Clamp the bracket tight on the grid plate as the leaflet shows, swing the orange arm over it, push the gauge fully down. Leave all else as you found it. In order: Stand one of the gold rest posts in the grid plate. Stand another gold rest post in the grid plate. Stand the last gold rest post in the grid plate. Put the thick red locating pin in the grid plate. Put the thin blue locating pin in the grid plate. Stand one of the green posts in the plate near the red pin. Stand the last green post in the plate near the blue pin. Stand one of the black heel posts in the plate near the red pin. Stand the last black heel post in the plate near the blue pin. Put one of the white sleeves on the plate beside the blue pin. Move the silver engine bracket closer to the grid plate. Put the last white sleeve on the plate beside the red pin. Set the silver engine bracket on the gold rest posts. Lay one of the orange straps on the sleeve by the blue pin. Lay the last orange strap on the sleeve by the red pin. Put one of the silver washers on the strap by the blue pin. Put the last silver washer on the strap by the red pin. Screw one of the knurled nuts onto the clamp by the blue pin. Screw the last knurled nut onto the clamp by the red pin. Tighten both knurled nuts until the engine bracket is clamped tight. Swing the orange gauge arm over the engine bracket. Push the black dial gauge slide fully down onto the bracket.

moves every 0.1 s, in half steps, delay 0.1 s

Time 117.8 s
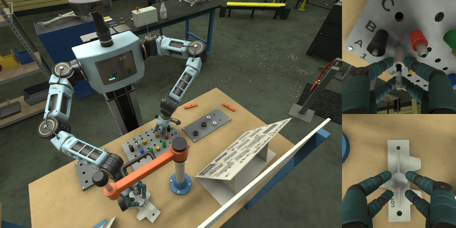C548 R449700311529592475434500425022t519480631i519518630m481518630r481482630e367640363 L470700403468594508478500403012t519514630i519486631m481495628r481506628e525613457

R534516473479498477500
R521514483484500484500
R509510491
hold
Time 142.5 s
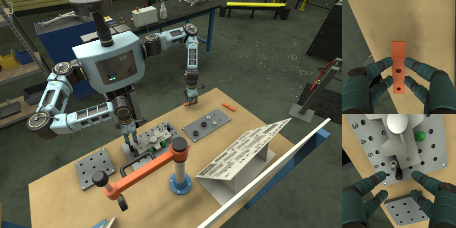C548 R435680376497600499519500402041t519472631i519528631m481528631r481472630e362628360 L520703460500600500528500404015t519515629i519484631m481484630r481515630e519621532

R373464470500552500500 L438406423500496500500
R373464470500550500500 L424430406500490500500
R373464470500550500500 L416456395500488500500
R373464470500550500500 L411474390500486500500
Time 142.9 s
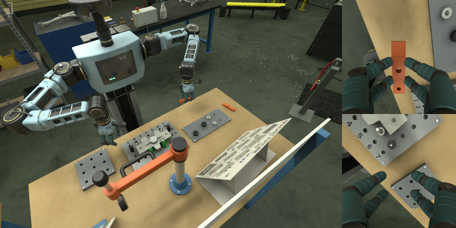C548 R416674372498600500492500400041t519472631i519528631m481528631r481472630e339624364 L513688451500600500529499404015t519515629i519484631m481484630r481515630e525619523

R377466472500550500500 L407486390500488502500
R384466475500548500500 L403492389500488502500
R396470479500542500500 L398494393498490502500
R410474481500536500500 L398496395498490502500e487490335
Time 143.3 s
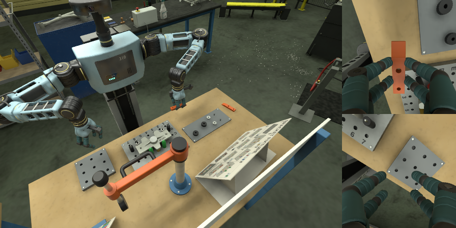C548 R393668366500600500461500408041t519472631i519528631m481528631r481472630e318619377 L496683430501600501537500407015t519515629i519484631m481484630r481515630e533616496

R428480484500528500500 L393496398498490502500e470492340
R443484488500522500500 L393494400498490502500e455494346
R463488493500516500500 L390494404498490500500e442498354
L388494405498490502500e430498365
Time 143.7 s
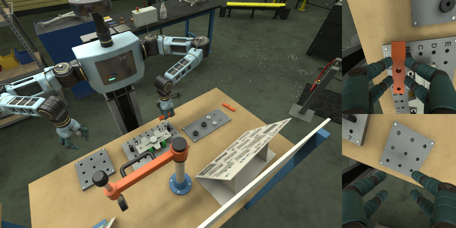C548 R381664363500600500446500416041t519472631i519528631m481528631r481472630e308616389 L482683415500600501542501409015t519515629i519484631m481484630r481515630e530614468

L385496411498490502500e424504378
L385494413498490502500
L387494415498490502500
L390494420496490501500
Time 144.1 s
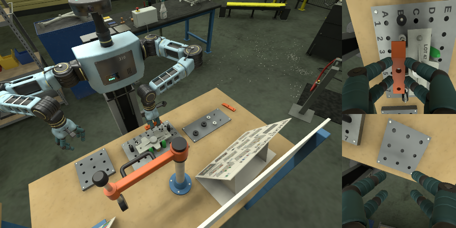C548 R378663362500600500442500419041t519472631i519528631m481528631r481472630e307614391 L461682397500600501548501412015t519515629i519484631m481484630r481515630e517614446

L401500429496490501500
L415510442
L439524457498494502500
L465532475
